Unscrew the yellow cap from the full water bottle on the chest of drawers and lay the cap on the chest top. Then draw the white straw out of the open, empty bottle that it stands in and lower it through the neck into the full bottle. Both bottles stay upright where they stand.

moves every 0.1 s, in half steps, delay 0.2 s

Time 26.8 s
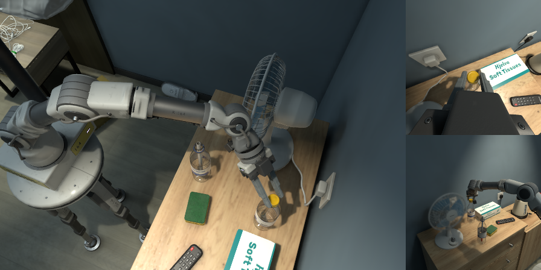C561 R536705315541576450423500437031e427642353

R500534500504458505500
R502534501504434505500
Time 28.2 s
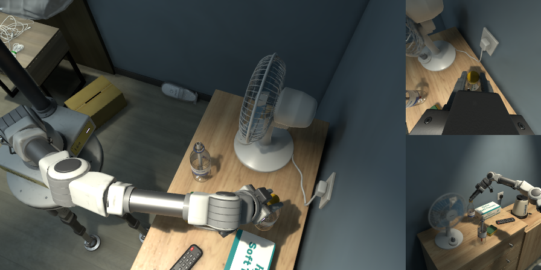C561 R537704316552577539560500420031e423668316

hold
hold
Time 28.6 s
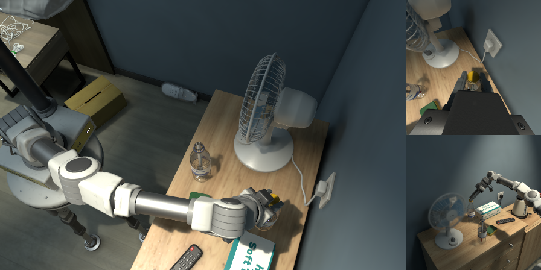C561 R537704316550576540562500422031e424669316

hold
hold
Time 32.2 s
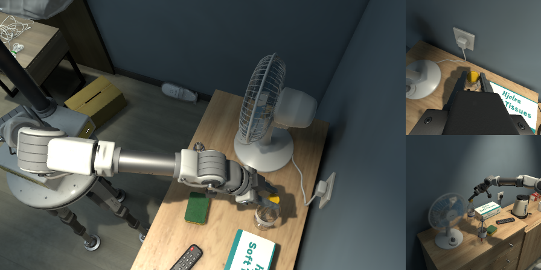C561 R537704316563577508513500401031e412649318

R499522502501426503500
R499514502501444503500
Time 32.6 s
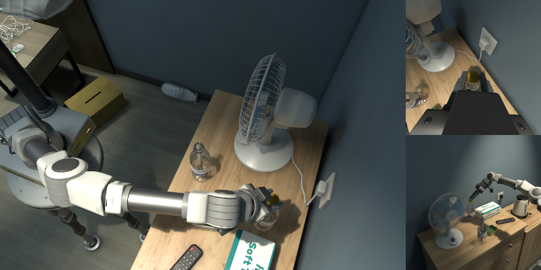C561 R537704316552577538559500419031e423667315

R498480499
R502472501
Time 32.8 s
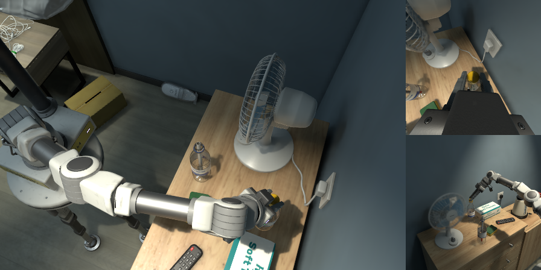C561 R537704316550577540563500422031e425669317

R500480500
hold
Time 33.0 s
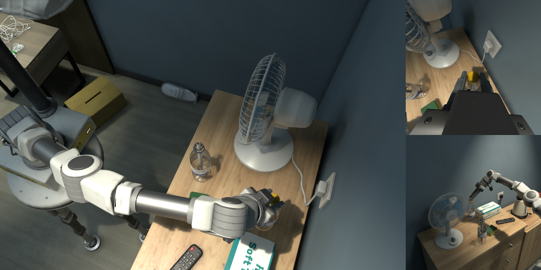C561 R537701317550577540563500422031e426668318

hold
hold
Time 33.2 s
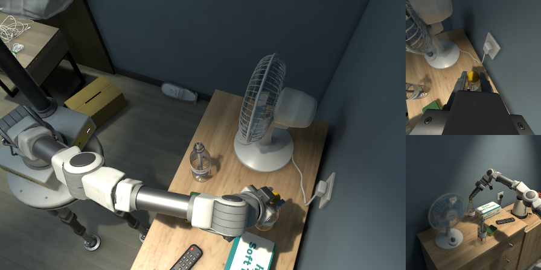C561 R537700316550577540563500422031e426668319

R502484501499500497500
R499466502
R492452502
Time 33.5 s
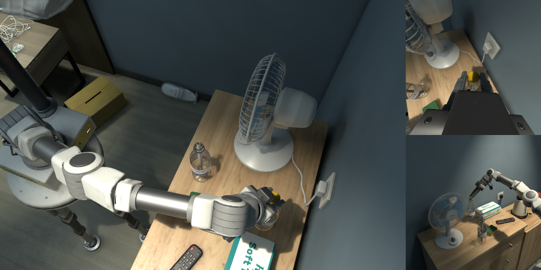C561 R537700316550577540563500422031e426668319

R481454505500502500500
R463468508502504501500
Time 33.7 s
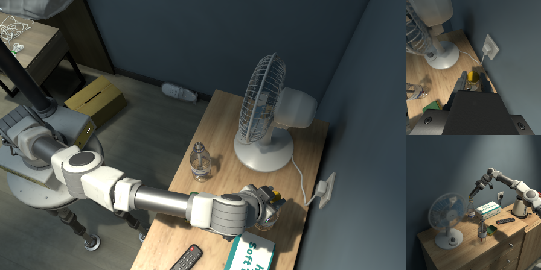C561 R536696316551576540563499422031e426666320

R444482510502506501500
R428496514502506501500e392440439
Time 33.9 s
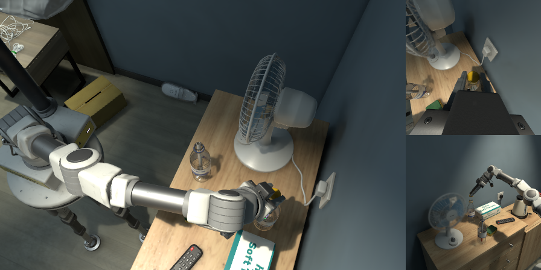C561 R535692317551576539562499421031e421661317

R415506520500508500500e385438446
R412526521499508502500e390450458
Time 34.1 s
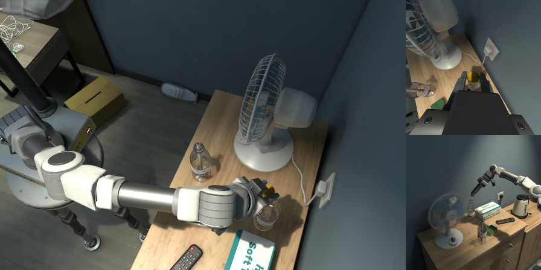C561 R529691318552576538560500420031e411655311

R420550519501508503500e407464469
R442574514
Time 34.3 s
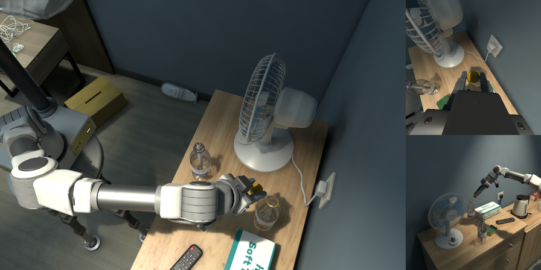C561 R520691320553576537557499418031e399649306

R466590510502502501500
R483604504
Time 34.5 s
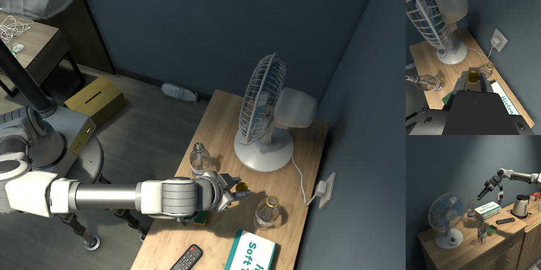C561 R513697321554577535555500417031e392647304

R494612501
R499618502
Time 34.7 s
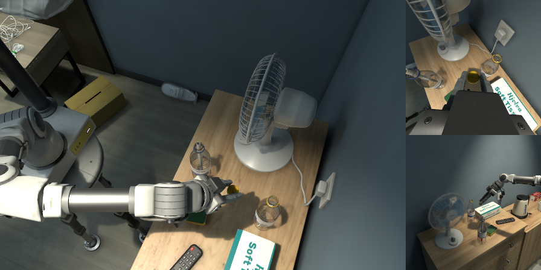C561 R510706322554576535555500416031e391649301

R499622502
R500624500
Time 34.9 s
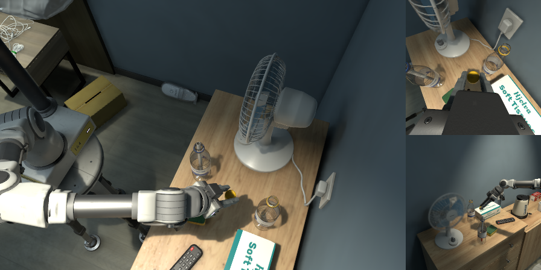C561 R510717322554576535555500416031e392654299

R500622500
R500612500
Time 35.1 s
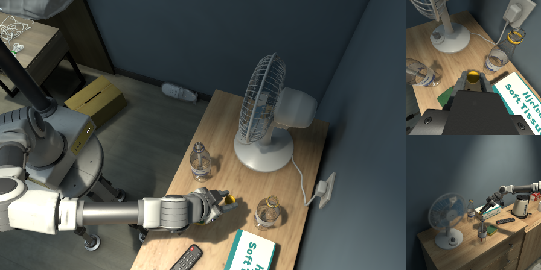C561 R509729322554576536555500416031e393659297

R500598500e517554484
R500570500e512542488
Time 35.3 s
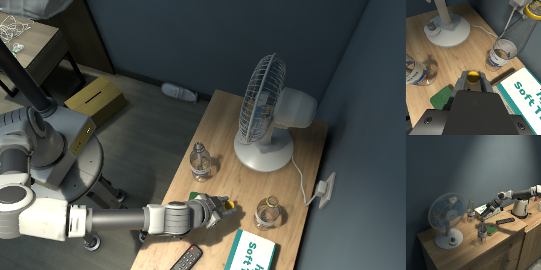C561 R510741322554576536555500416031e396664295

R501544498
R498526499
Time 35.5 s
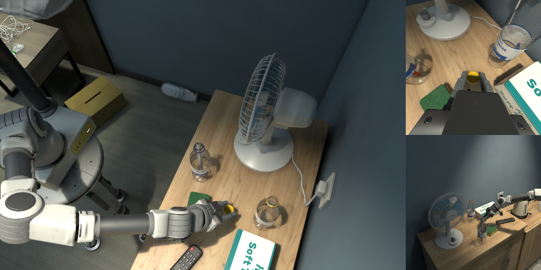C561 R509750322554576536555500416031e397669294

R498522499
R500514500
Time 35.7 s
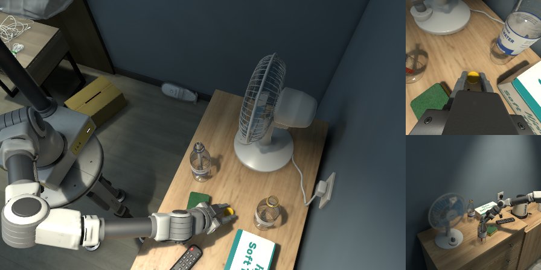C561 R510753322554576536555500416031e397670294

R500506500
hold
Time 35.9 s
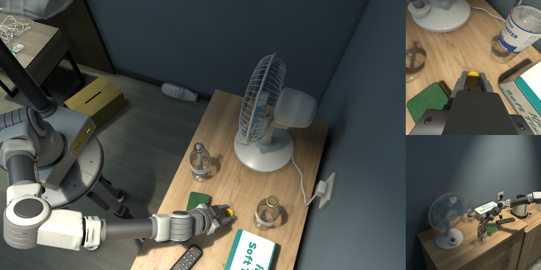C561 R509756322554576535555500416031e398672294

hold
R500502500500500500511
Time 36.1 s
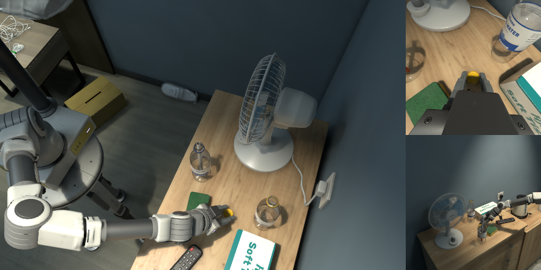C561 R509756322554576535555500416031e398672294

hold
hold
R500500500
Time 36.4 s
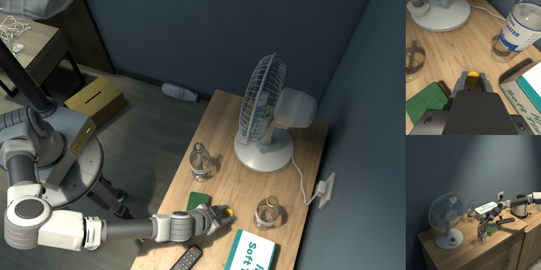C561 R509756322554576536555500416039e398672293

R500494500
R500480500
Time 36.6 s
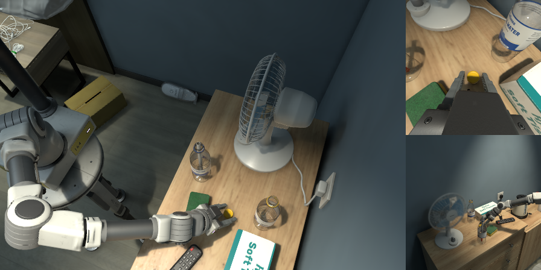C561 R509756322554576536555500416042e398672293

R499460502498498499500
R498442503493494496500
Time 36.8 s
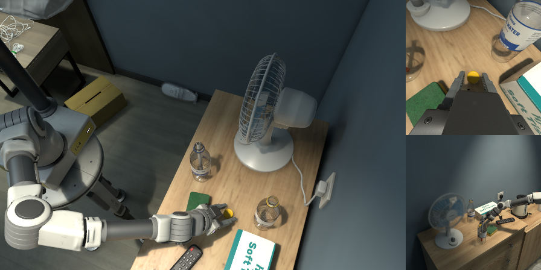C561 R509756322554576536555500416042e397671294

R497438505488490493500
R493444507483484490500
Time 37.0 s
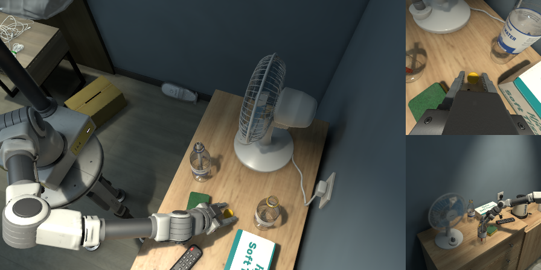C561 R509751322554576535555499417042e396668294

R491456511478480489500
R490464513477478488500
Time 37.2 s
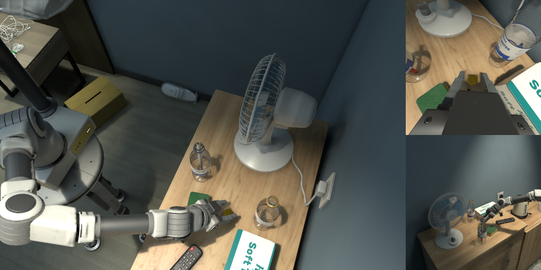C561 R509745323555576534558494419042e395663295

R491466515473476486500
R488464516468472483500
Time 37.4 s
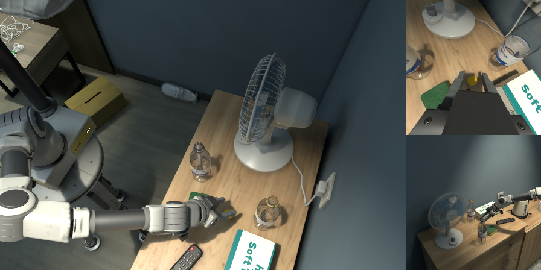C561 R508741324556577532564485424042e393660296

R487460518465468481500
R486458519462464481500
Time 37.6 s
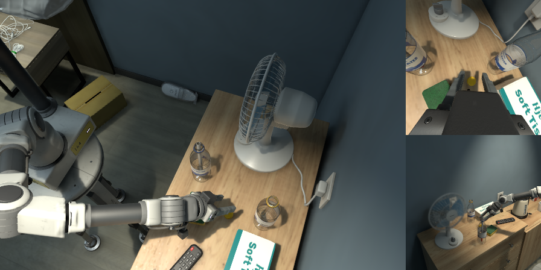C561 R507738325557577529569475432042e391656298

R486458519461464483500
R486456519461466483500
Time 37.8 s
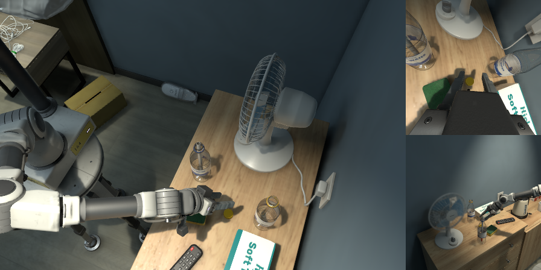C561 R506734327559576527574463443042e389652299

R485456521463466484500
R484458518460466485500
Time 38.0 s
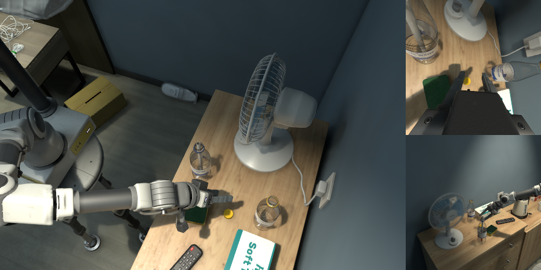C561 R504729329560576524577452459042e387648301

R486458519460466485500
R486458519460466485500e478464524
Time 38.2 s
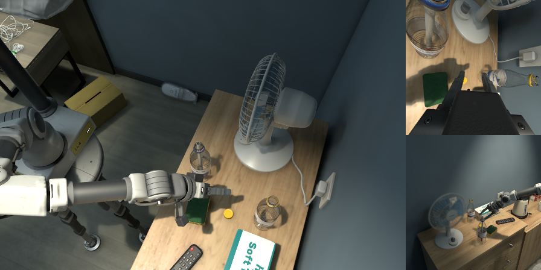C561 R502725331562576521578443474042e385643304

R486458519461468488500e476468523
R486458519460468489500e477466526
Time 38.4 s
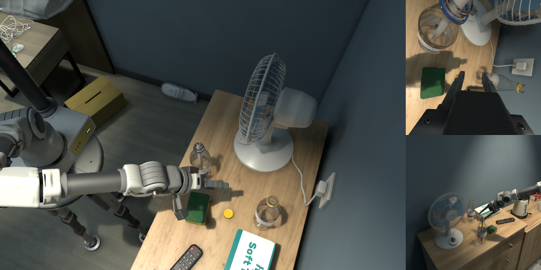C561 R501721333564575517577436492042e383639306

R486456522458466488500
R484456518458466488500
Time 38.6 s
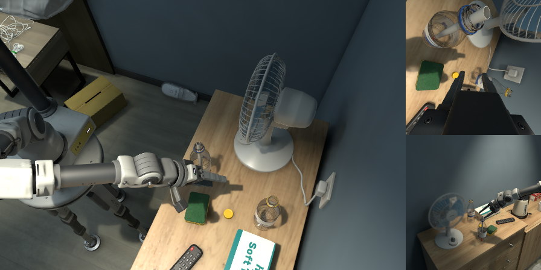C561 R500717335565574514574433509042e380636309

R484458518460468489500
R486458519459468491500
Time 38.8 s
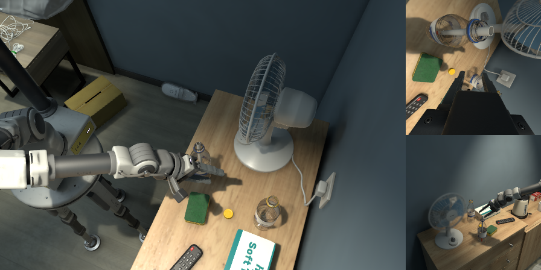C561 R498712337567573511569433527042e378632312

R486458519458468493500
R486460519458468493500
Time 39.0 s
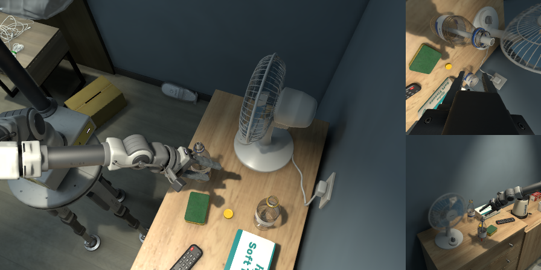C561 R497708338569572508563435544042e376629315

R485460521458470493500
R485464521458470493500
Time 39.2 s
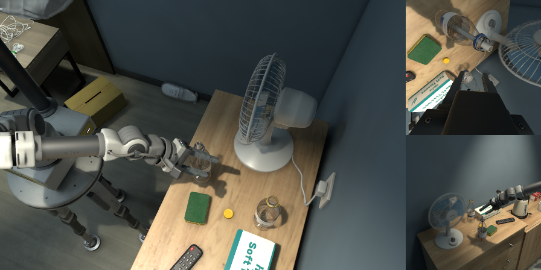C561 R495704340570572506555442559042e373626318

R483466525458470493500
R481472523458472495500
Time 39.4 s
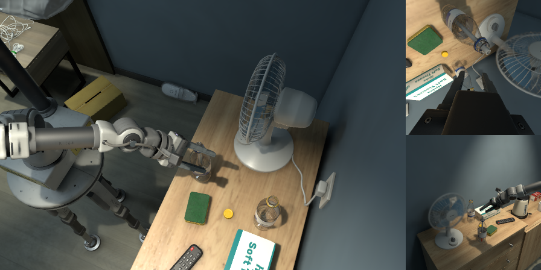C561 R494701342571571503549447569042e372625319

R479476527460474497500
R478484531460474497500
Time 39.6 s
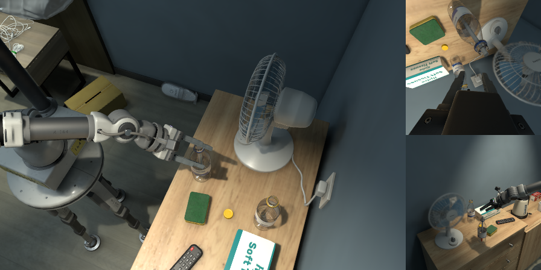C561 R492697345573569500538460583042e368621325

R476494532462474498500
R472506539462476498500e484470561
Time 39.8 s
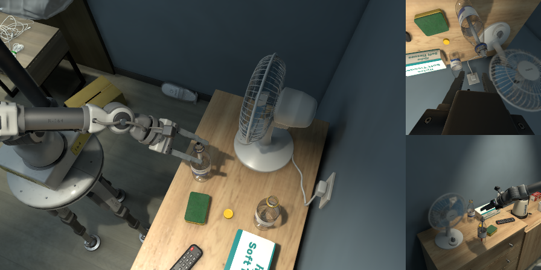C561 R490695347574568497530472591042e366618330

R472514539466478498500e487474563
R476514532475484499500e492480551
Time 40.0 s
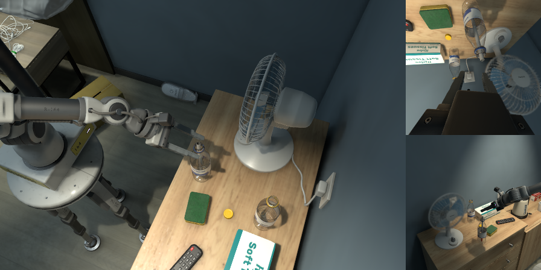C561 R487695351575566494521484596042e365615336

R485510521486490501500e495490532
R492504509493494500500
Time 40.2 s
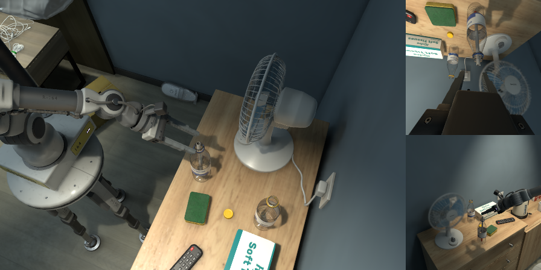C561 R484696355576565492514495599042e364613342

R497502505
hold
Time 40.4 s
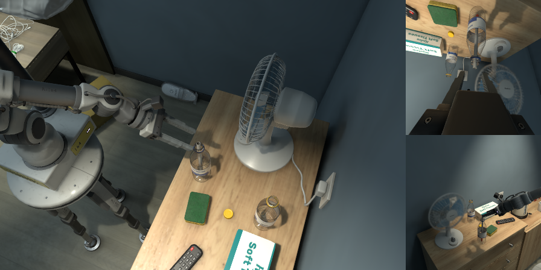C561 R483697356576564492512499599042e363612343

hold
hold
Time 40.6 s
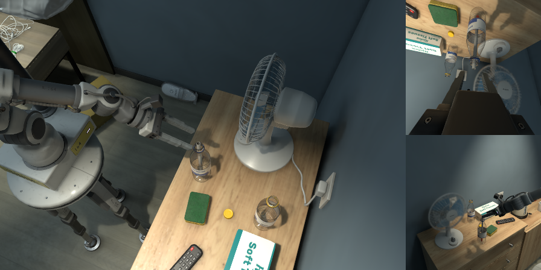C561 R483697357576564492511500599042e363612343

R508508498500500500484
R514514497
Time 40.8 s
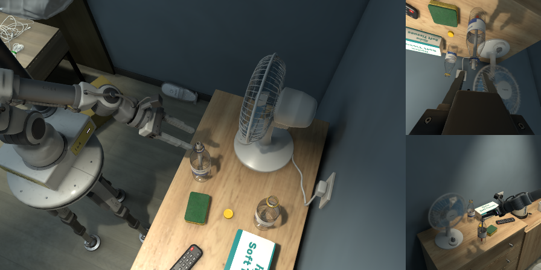C561 R483697357576564492511500599042e363612343

R519520500
R520522498
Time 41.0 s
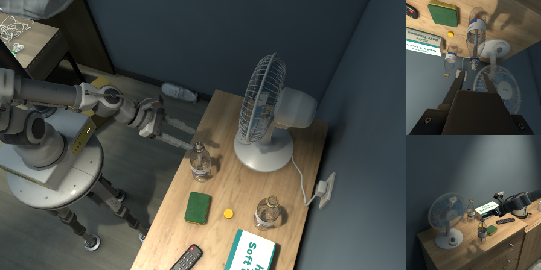C561 R484698356576564492511500599026e365612344

R520522498
R517520499
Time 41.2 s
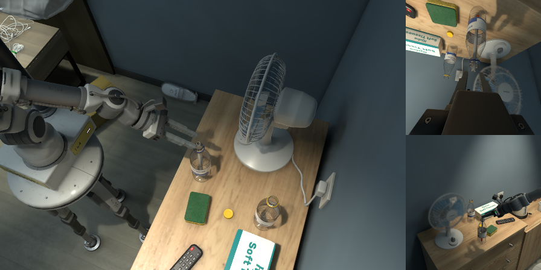C561 R486700356576564492511500599026e368613343

R510512499
hold
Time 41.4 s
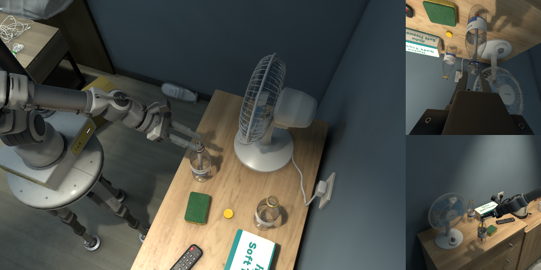C561 R488702356576564492511500599026e371614340

hold
hold
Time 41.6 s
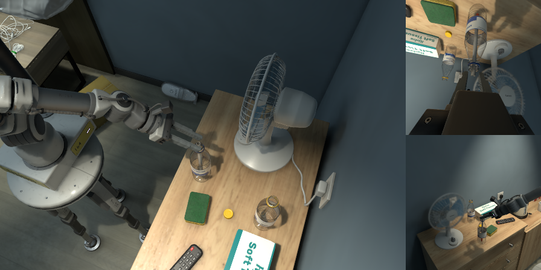C561 R488703356576564492511500599026e372615339

R500500500500500500484
hold
hold
